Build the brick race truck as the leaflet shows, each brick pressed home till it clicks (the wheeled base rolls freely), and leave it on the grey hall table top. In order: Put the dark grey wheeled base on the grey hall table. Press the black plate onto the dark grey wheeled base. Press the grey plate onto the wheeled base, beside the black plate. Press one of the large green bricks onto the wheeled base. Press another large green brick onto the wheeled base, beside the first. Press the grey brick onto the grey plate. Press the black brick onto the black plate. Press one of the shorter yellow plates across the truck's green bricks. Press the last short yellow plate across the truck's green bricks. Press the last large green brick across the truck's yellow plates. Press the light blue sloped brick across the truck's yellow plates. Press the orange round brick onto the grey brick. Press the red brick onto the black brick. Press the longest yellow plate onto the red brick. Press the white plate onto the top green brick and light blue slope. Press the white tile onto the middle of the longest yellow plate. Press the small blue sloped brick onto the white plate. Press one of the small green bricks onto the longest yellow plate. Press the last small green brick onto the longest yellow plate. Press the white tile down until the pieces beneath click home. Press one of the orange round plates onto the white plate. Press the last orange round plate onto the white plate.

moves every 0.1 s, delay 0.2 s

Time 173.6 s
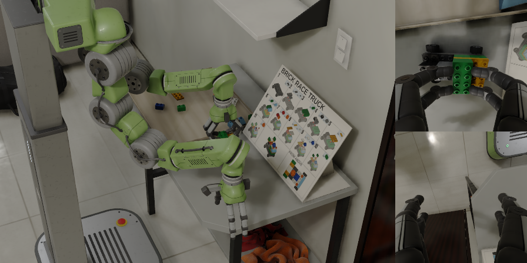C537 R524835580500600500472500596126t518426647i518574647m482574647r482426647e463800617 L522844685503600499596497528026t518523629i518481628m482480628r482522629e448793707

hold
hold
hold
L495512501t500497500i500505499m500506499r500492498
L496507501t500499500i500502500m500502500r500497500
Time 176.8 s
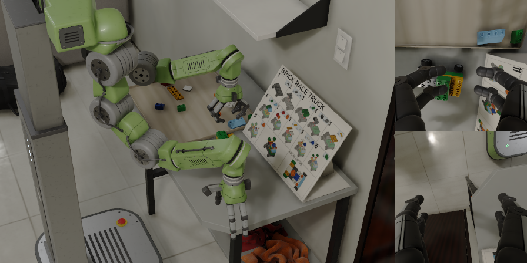C537 R525836580500600500472500596126t518426647i518574647m482574647r482426647e463800617 L528838708500600500590500544046t518531630i518469631m482469630r482531631e453789717

L504522520500496499500
L502514511500498499500
L500506505
L499502502
hold
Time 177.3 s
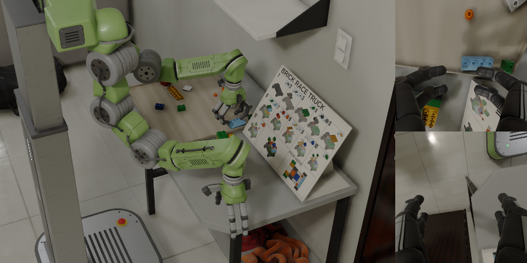C537 R525836580500600500472500596126t518426647i518574647m482574647r482426647e463800617 L531849720500600500586500552046t518531630i518469631m482469630r482531631e454791721

hold
L499501500
L499504500
L498506500
L498506500
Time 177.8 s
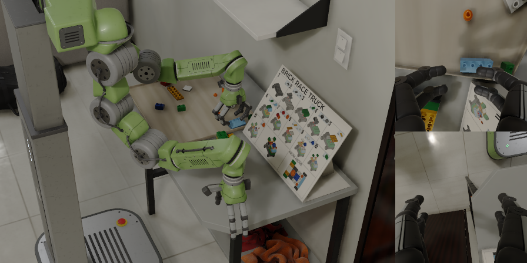C537 R525836580500600500472500596126t518426647i518574647m482574647r482426647e463800617 L531851720500600500586500552046t518531630i518469631m482469630r482531631e454791721

L498507500
L499507500
L499506500
L498504500
L496502501
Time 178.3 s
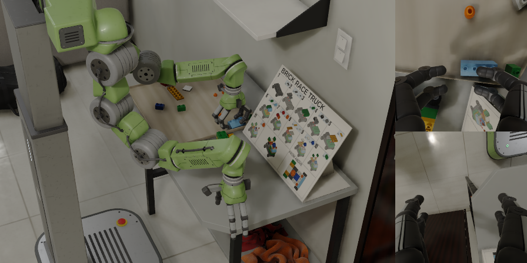C537 R525836580500600500472500596126t518426647i518574647m482574647r482426647e463800617 L531854720500600500586500552046t518531630i518469631m482469630r482531631e454792721

L493501501
L487501502
L482501503t500501501
L479501504500500501500
L480500504
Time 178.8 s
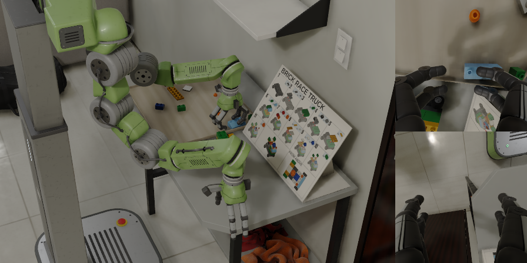C537 R525836580500600500472500596126t518426647i518574647m482574647r482426647e463800617 L527855720501600500586499552046t518531630i518469631m482469630r482531631e449795721

L485499502
L491499502t500499500
L496498501
L498497500
L499494500
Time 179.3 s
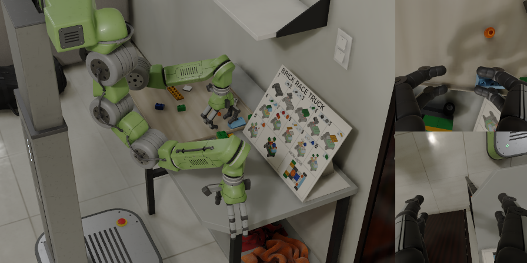C537 R525836580500600500472500596126t518426647i518574647m482574647r482426647e463800617 L521855721500600500586500552046t518531631i518469631m482469630r482531631e444798722

L499493501t500502501i500498501m500498501r500502501
L502493502t500505506i500493509m500492509r500508509
L506493503t500511513i500491514m500491514r500509514
L513490505t500511514
L517487507i500493508m500493508r500507508
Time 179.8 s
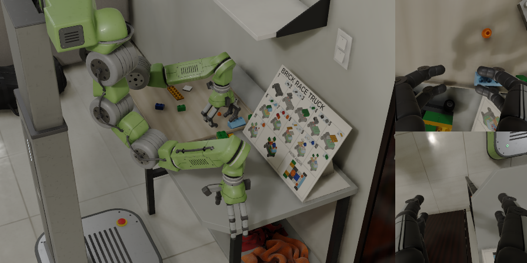C537 R525836580500600500472500596126t518426647i518574647m482574647r482426647e463800617 L522852722500600500586500552058t518536637i518462638m482462638r482538639e445797722

L515488507t500504504m500496504
L509492504r500503502
L503496502t500501500
hold
hold
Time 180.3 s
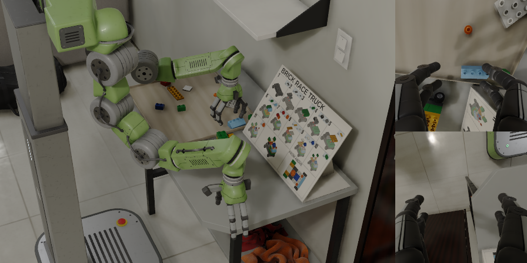C537 R525836580500600500472500596126t518426647i518574647m482574647r482426647e463800617 L529847724499600500586500552073t518545647i518455646m482455646r482545646e452792723

hold
L500500498t500497497i500504496m500503497r500497497
L501501496t500493492i500509489m500508490r500492490
L503503492t500489487i500512484m500512484r500488484
L504504490t500489490i500505496m500506495r500494495
